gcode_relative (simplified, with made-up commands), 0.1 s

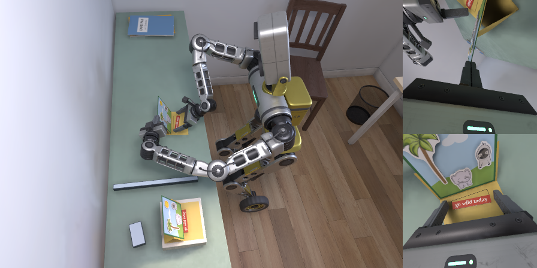R 458 -59 17, 69 -14 -71, -20 -98 0, 104. L 556 3 135, -18 -95 -25, 91 -6 -42, 0. Base. Camera 506 768 1142, -12 -54 -83, -99 13 6

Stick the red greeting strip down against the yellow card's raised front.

T1 G91 G1 X0.2 Y0.3 Z-0.4 A0.0 B0.0 C0.5 S84.9
T2 G91 G1 X0.0 Y0.0 Z0.0 A0.0 B0.0 C0.0 S0.0
